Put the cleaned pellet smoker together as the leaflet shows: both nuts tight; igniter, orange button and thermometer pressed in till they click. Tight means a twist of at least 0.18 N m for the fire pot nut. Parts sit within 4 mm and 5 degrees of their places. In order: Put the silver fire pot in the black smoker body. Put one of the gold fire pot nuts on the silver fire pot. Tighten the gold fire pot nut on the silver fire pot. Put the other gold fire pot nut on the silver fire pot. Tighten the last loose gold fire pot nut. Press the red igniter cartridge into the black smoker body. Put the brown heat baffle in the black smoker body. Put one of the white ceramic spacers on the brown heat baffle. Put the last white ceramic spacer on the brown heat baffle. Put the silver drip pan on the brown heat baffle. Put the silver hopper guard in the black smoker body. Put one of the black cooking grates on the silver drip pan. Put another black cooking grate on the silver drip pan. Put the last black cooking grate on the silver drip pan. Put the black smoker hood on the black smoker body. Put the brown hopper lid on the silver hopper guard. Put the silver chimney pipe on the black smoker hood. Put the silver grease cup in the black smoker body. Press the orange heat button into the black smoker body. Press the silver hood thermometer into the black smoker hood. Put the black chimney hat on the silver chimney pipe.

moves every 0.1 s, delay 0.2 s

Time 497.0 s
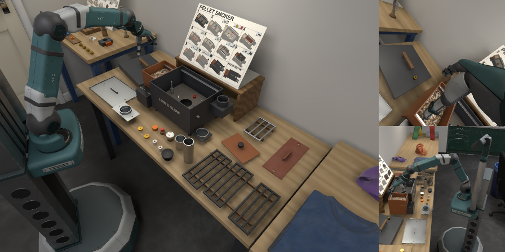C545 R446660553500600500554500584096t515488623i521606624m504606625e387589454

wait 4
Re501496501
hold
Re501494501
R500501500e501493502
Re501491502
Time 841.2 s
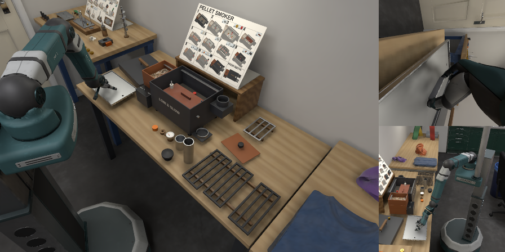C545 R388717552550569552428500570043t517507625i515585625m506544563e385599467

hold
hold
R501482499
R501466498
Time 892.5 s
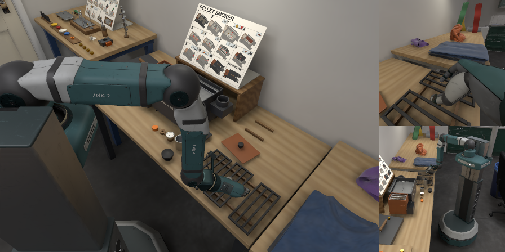C545 R555709374546572551575498434026t515519625i515575626m507544574e495588363

R518507482502504500500
R509503490
R503500496500501499500
R500500498
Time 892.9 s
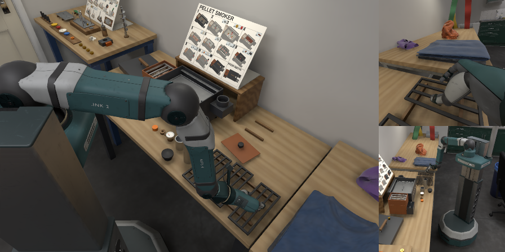C545 R565713366551570550570500428026t515519625i515575626m507544574e495593359

hold
hold
hold
hold
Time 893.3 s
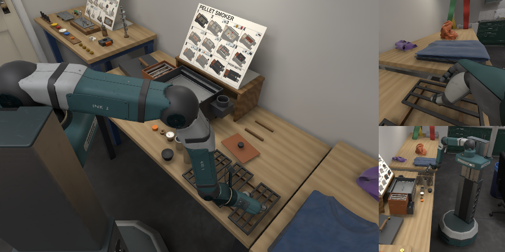C545 R566713365552570550569500428026t515519625i515575626m507544574e494594359

R499512500
R499522499
R499523499
R499518499
R499514499
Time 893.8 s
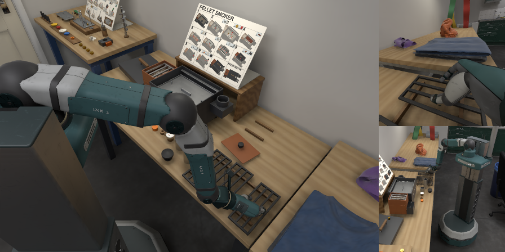C545 R565719364552570549569500428026t515519625i515575626m507544574e494599359

R500510499
R500506499
hold
hold
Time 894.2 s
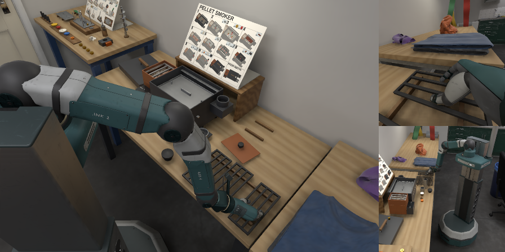C545 R565725364552570549569500428026t515519625i515575626m507544574e492606359

R500500500500500501500
Ri500500499
hold
Rt500506500i500494500
Ri500496500
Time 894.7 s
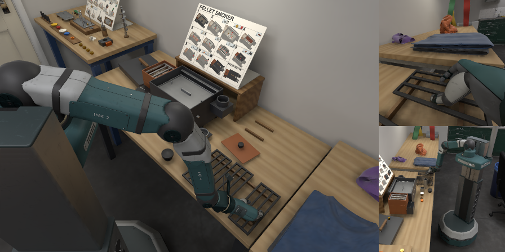C545 R565725364551570549569500428026t515519625i515574625m507544574e492606359

Ri500496500
Rt500502500i500499500
R500500500t500512497i501489498m500500499
Rt502523494i503478494m500500497
Rt503529490i504472490
Rm500500497
R499497500t502529490i503472490m500500497
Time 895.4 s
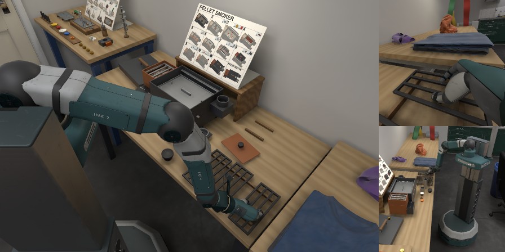C545 R565725364551570549569500428018t516524624i516570625m507544571e492606359

R497484501i503472490m500500497
R494470503t503529490m500500497
R487462506500499499500
R479460508500498500500t505529490m500500497
R474461510500498500500
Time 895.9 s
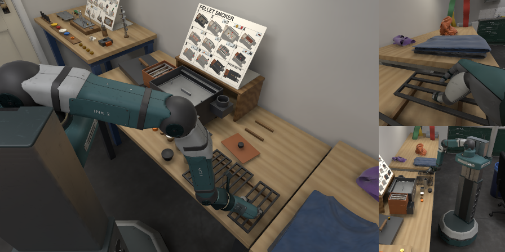C545 R564719365551570549569500428018t514524624i514570625m507544568e494599359

R471464512500498500500
R470466513500498500500m500500497
R470466513500497499500
R470466513
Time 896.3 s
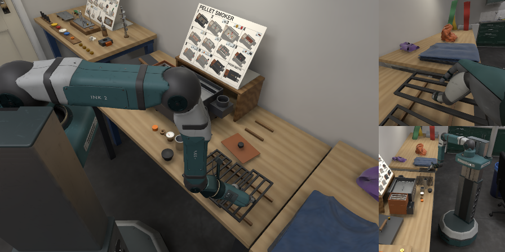C545 R551701369550571550571500430018t514524624i514570625m507544565e495577361

R470466513501497500500
R470466514501497500500
R470466514500497500500
R471467512500497500500
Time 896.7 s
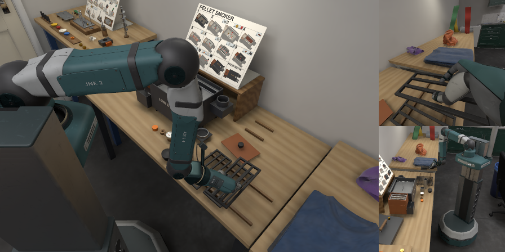C545 R538687373548570552574500432018t514524624i514570625m507544563e493562364

R473470512501497500500
R479476510
R485482508500498500500
R492490505
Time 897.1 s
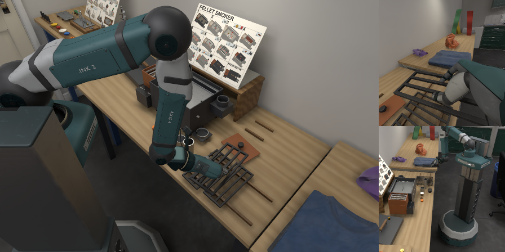C545 R527675378546570554576500435018t514524624i514570625m507544563e489552367

hold
hold
hold
hold
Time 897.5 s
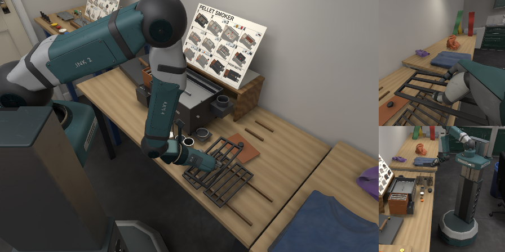C545 R523670379545571555577500436018t514524624i514570625m507544563e487548368

hold
hold
B502500503
B510500510
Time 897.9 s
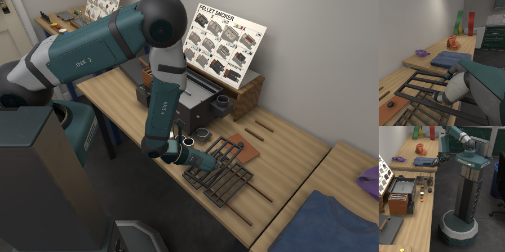C545 R523670380545570555577500436018t514524624i514570625m507544563e488548368

B522500519
B534500524
R499499503 B543500530
B551501540
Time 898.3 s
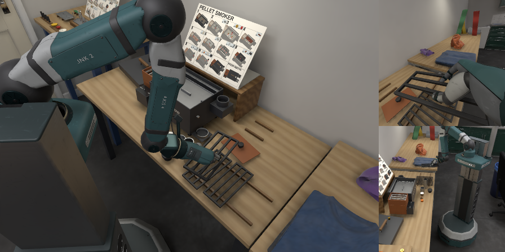C545 R521670390542570558581500441018t514524624i514570625m507544563e486548377

B557501548
B562501552
R499499501 B564502557
B564502560
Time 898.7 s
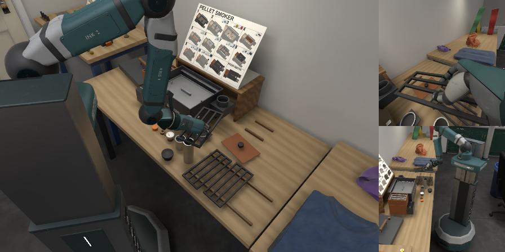C545 R510670432532570563589500454018t514524624i514570625m507544563e476548419

B562501558
B558501554
B551501551
B543500544
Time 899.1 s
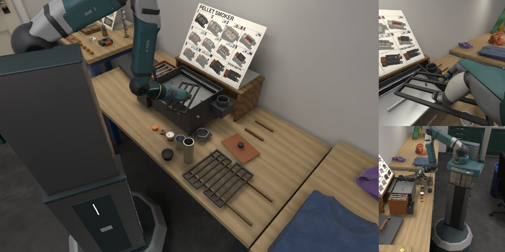C545 R490670477521570568596500471018t514524624i514570625m507544563e460548457

R499498499501500500500 B534500534
R500498498 B523500525
B511499514
B506499501
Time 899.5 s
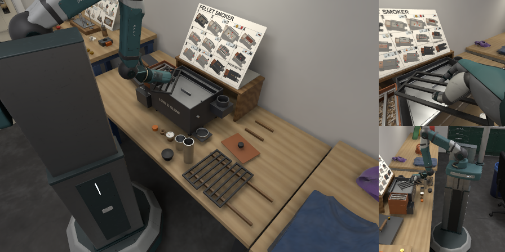C545 R473670504512570570598500482018t514524624i514570625m507544563e447548477

B510499489
B519499476
R498499502 B529498463
B538498451
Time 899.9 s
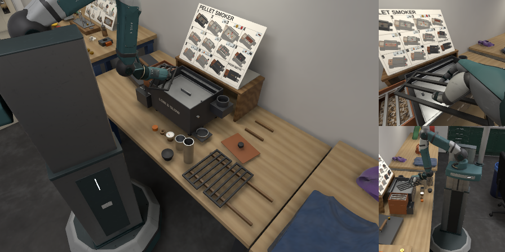C545 R472670505513570570598501482018t514524624i514570625m507544563e446548479

R501499499500500500500 B545497442
B550496435
B554496430
B556496429
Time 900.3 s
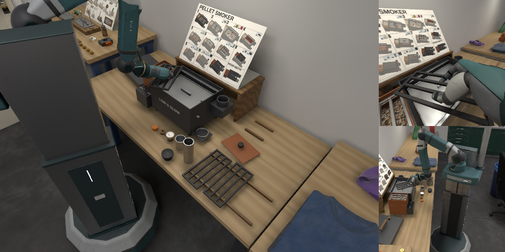C545 R477670507525570567594500465018t514524624i514570625m507544563e448548485

B557496427
R500499499 B556496428
B552496432
B547496439
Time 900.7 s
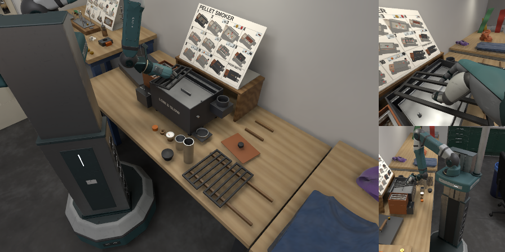C545 R484670508539570560584500445018t514524624i514570625m507544563e450548493

B540497449
B533498460
B524498471
R499499500 B514499483
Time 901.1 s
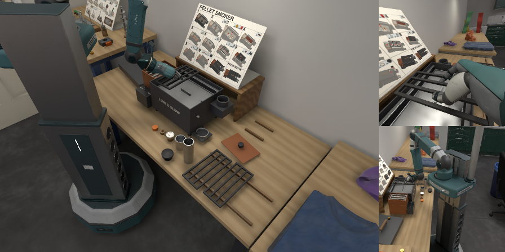C545 R489670507548570552573500432018t514524624i514570625m507544563e453548497

R499498500
hold
hold
hold
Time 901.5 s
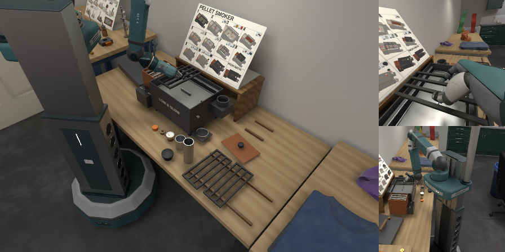C545 R491670508551570550569500428018t514524624i514570625m507544563e454548500

R500499501
hold
hold
hold
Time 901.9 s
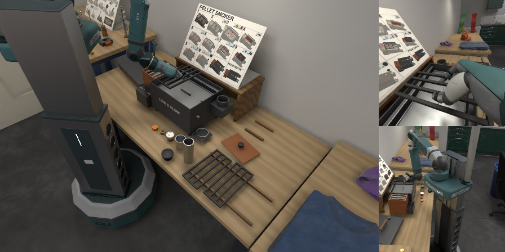C545 R491670508551570550569500428018t514524624i514570625m507544563e454548500

hold
R505508503502501498500
R509517506504501497500
R508519505503501498500
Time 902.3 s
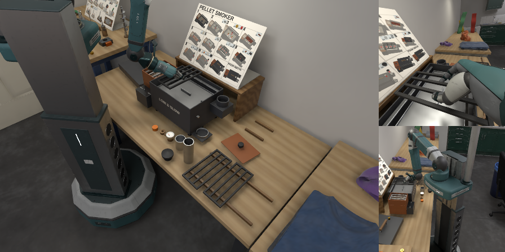C545 R491671507552570550569500428018t514524624i514570625m507544563e455550500

R504515502502501499500
R500508500
hold
hold
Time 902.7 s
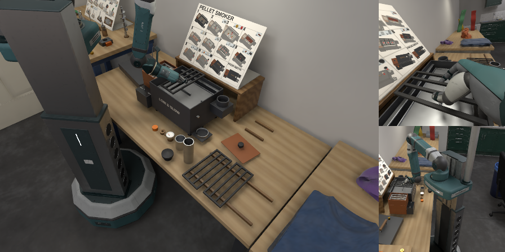C545 R494678509554566552568501427018t514524624i514570625m507544563e458558501

hold
R499500500
R499502500
R500504500
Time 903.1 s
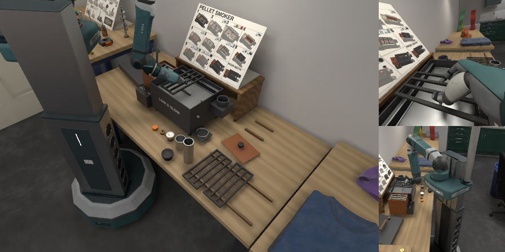C545 R494679509554566552568502427018t514524624i514570625m507544563e458559501

R500505500
R499504500
R499504500
R499504500
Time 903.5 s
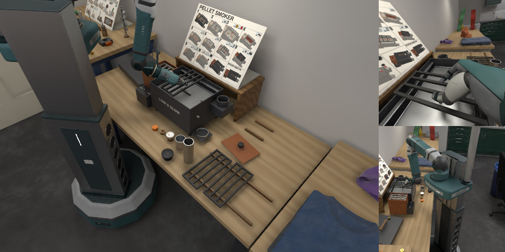C545 R494681509554566552568502427018t514524624i514570625m507544563e459561501

R500504500
R500504500499500499500
R499505500
R499505500500500500500
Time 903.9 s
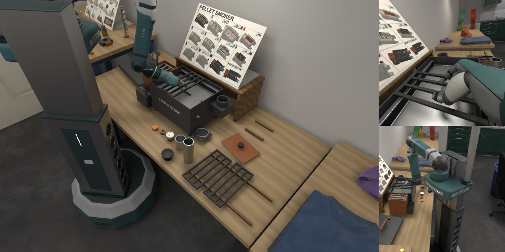C545 R494683509554566552568502427018t514524624i514570625m507544563e459563501

R499504500
R500504500
R500503499
hold
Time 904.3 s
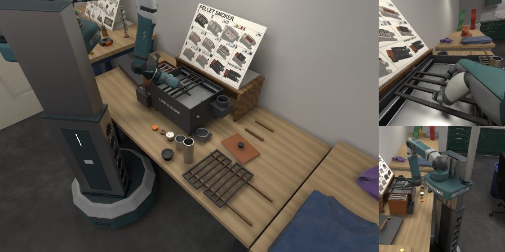C545 R494686509554566552568501427018t514524624i514570625m507544563e460566501

R499500500
hold
hold
hold
R500499500
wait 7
R500500500t504522494i504478494m500501500
Rt501508499i501492499
Rt500499500i500501500m500499500
Rt500497500i500503500m500499500
Ri500502500
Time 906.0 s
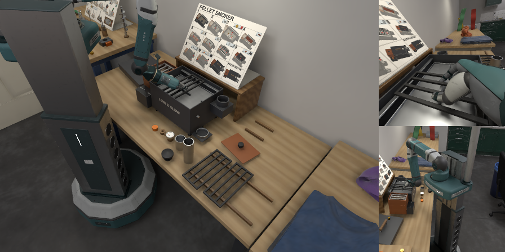C545 R494687509554566552568501427019t515524624i515570625m507545563e460567501

hold
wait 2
R499500501
R494500506500498500500
R488501512500497500500
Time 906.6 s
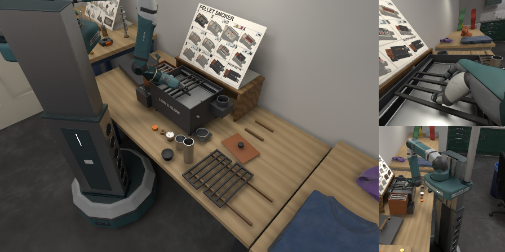C545 R494686509554566552568501427023t515521624i515573626m507544563e460567501

R485501515500496500500
R486500515500496500500t499499500i500498499
R487500513500497500500t499498500
R488500513500497500500i500497499
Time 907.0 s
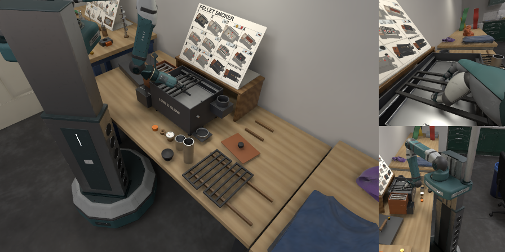C545 R489687514552566554572501430022t515522624i514574626m507544563e460568505

R488500512500497500500t500501500i501498500m499500511
R489500512500497500500t500506499i501495499
R490500512500497500500t501511498i502490499m500500506
R490500511500497500500t501514497i502486497m500500497
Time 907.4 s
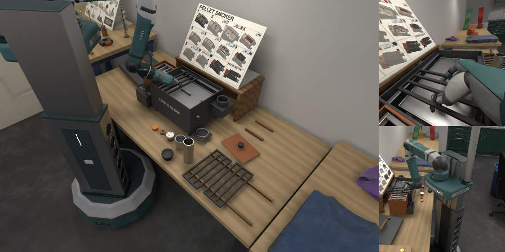C545 R484687519549566556575501434022t515522624i514575625m506543568e460569509

R494499507t501509498i502490498m500500497
Rt501503500i501495500m500500497
Rt500501500i500497500m500500497
Rm500501498
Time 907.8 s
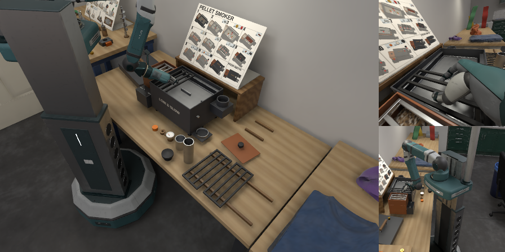C545 R481687523547566558577501436018t515525624i515573625m506543569e460570512

R500500501
hold
Ri501497500m500500501
Rt501501500i501498500m500500502
Rt501500500
Ri500498500m500500502
Ri500499500m500500502
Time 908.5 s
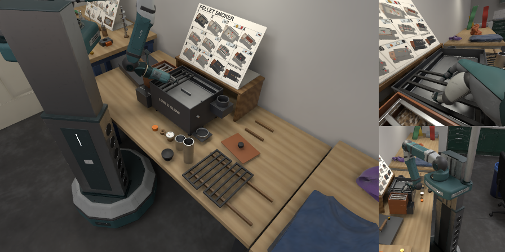C545 R481687523547566558577501436021t515524624i515574626m506544569e460570512

R499500501500500500500m500500503
R498500501t500499500
hold
R499500501t499498500i500497500m500500502
Rt500498500m500500502
Ri500496499m500500502
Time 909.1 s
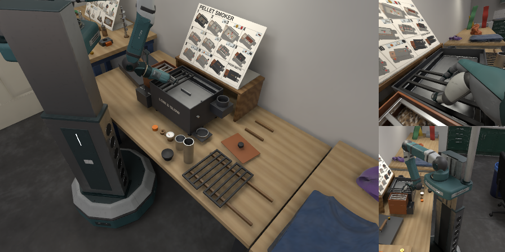C545 R480687523547566558577501436022t515523624i515575626m506544572e460570512

Rt500497500i500498499
Rm500500501
R500497500
R501482499
R504468497499500500500
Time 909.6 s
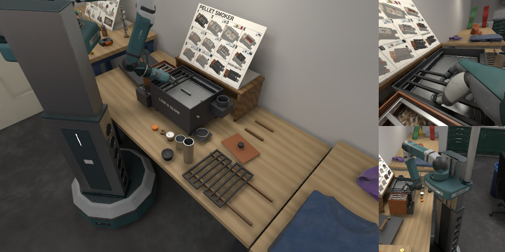C545 R480686523547566558577501436024t515520624i515574625m506544574e460570512

R517467488496501503500
R531473479492501505500i500501500
R537482474490500506500
R536489474490500507500
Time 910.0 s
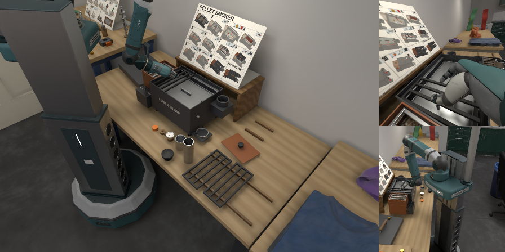C545 R486675519546570555576501435024t515520624i515573625m506544574e455551507

R529492478493500506500
R521494484495500504500
R511497491497499502500
hold
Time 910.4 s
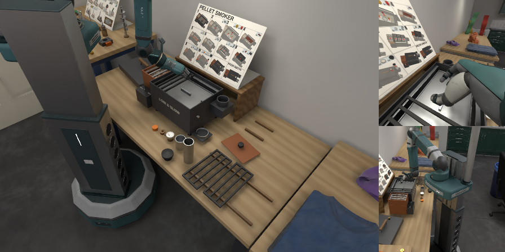C545 R499670509539580546577500436025t515519624i515574625m506544574e451542501

hold
R500500499500500500500
hold
hold
hold
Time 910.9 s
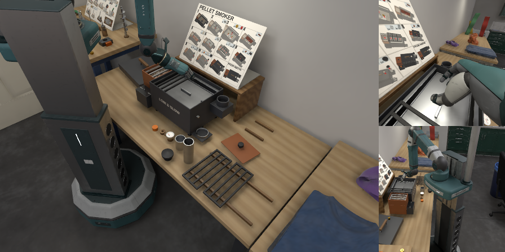C545 R501670508538581545577499436025t515519624i515574625m506544574e451542501

B497500500
B491500502
B481500502
B470500500
B461501497
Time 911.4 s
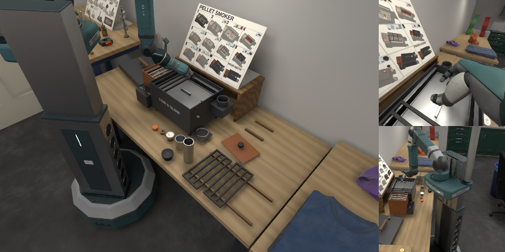C545 R501670508537581545578499437025t515519624i515574625m506544574e450542500

B453501499
B446501503
B441501505
B437501507
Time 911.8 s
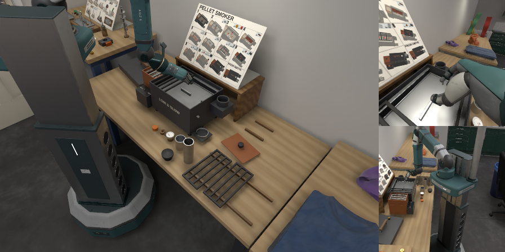C545 R499670495536581546579499439025t515519624i515574625m506544574e449542486

B434502509
B432502511
B433501514
B435501516
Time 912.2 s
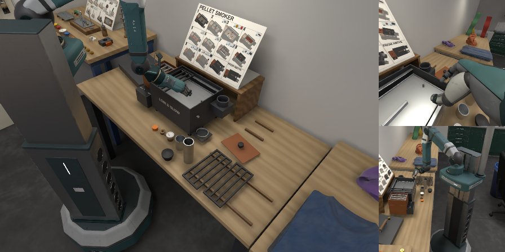C545 R496670468534581547581499442025t515519624i515574625m506544574e447542454

B438501514
B444501514
B451501514
B458501512
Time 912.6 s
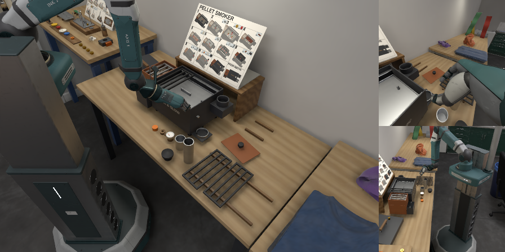C545 R495670445532581549584499445025t515519624i515574625m506544574e446542430

B467501510
B477501508
B487501506
hold
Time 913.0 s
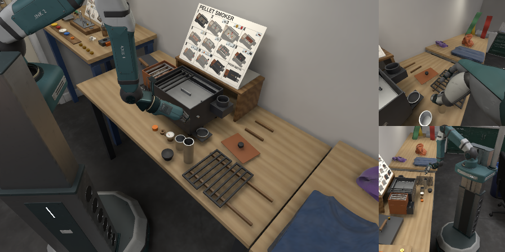C545 R494670431531581550585499448025t515519624i515574625m506544574e445542417

hold
hold
hold
R510509491500502500500 B500500500
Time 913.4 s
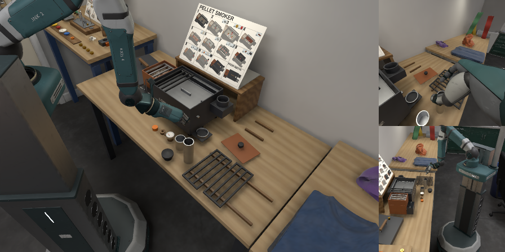C545 R494670431531581550586499449025t515519624i515574625m506544574e445542416

R520518484500504500500
R527524479500505500500
R530526475500506500500
R531527474500506500500
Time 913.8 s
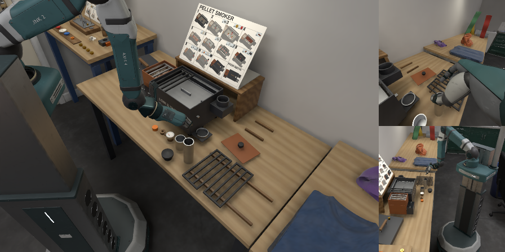C545 R500675426532581549584499445025t515519624i515574625m506544574e449549413

R531527473500506500500
R532528472500506499500
R532528472500506499500
R531527472500505500500
